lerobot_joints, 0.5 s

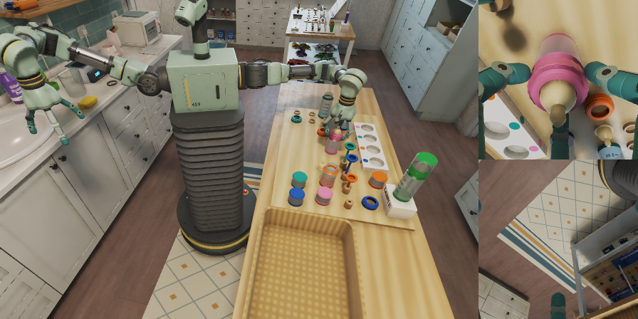R joints 6 118 11 107 -99 119 70, 321 -468 302, 0 0 -100, 0 100 0, 142, tips 0 -82 147, 71 41 147, -71 41 147. L joints 111 110 -96 120 -139 133 -138, 221 550 116, 0 0 -100, -17 -98 0, 57, tips 0 36 145, 30 -20 146, -34 -16 146. Torso joints 340. Base. Camera 1047 31 780, -73 8 -68, 12 99 0
{"right_j1.pos": 5.5, "right_j2.pos": 117.6, "right_j3.pos": 10.6, "right_j4.pos": 106.8, "right_j5.pos": -98.9, "right_j6.pos": 118.7, "right_j7.pos": 69.7, "right_grip.pos": 100, "right_thumb_x.pos": 0.0, "right_thumb_y.pos": -81.8, "right_thumb_z.pos": 146.7, "right_index_x.pos": 70.7, "right_index_y.pos": 40.8, "right_index_z.pos": 146.7, "right_middle_x.pos": -70.7, "right_middle_y.pos": 40.8, "right_middle_z.pos": 146.7, "left_j1.pos": 111.2, "left_j2.pos": 110.0, "left_j3.pos": -96.1, "left_j4.pos": 120.2, "left_j5.pos": -138.5, "left_j6.pos": 133.2, "left_j7.pos": -138.4, "left_grip.pos": 40, "left_thumb_x.pos": 0.0, "left_thumb_y.pos": 35.6, "left_thumb_z.pos": 145.2, "left_index_x.pos": 29.9, "left_index_y.pos": -20.3, "left_index_z.pos": 145.8, "left_middle_x.pos": -33.7, "left_middle_y.pos": -16.2, "left_middle_z.pos": 146.1, "t1.pos": 339.7, "forward.pos": 0.0, "left.pos": 0.0, "turn_left.pos": 0.0}

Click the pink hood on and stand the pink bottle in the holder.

{"right_j1.pos": 5.4, "right_j2.pos": 117.4, "right_j3.pos": 10.5, "right_j4.pos": 107.0, "right_j5.pos": -99.0, "right_j6.pos": 118.5, "right_j7.pos": 70.0, "right_grip.pos": 100, "right_thumb_x.pos": 0.0, "right_thumb_y.pos": -81.8, "right_thumb_z.pos": 146.7, "right_index_x.pos": 70.7, "right_index_y.pos": 40.8, "right_index_z.pos": 146.8, "right_middle_x.pos": -70.7, "right_middle_y.pos": 40.8, "right_middle_z.pos": 146.8, "left_j1.pos": 101.5, "left_j2.pos": 99.0, "left_j3.pos": -78.8, "left_j4.pos": 116.4, "left_j5.pos": -138.1, "left_j6.pos": 143.9, "left_j7.pos": -133.2, "left_grip.pos": 50, "left_thumb_x.pos": 0.0, "left_thumb_y.pos": 43.1, "left_thumb_z.pos": 146.2, "left_index_x.pos": 38.1, "left_index_y.pos": -22.1, "left_index_z.pos": 146.9, "left_middle_x.pos": -38.5, "left_middle_y.pos": -21.2, "left_middle_z.pos": 146.2, "t1.pos": 341.8, "forward.pos": 0.0, "left.pos": 0.0, "turn_left.pos": 0.0}
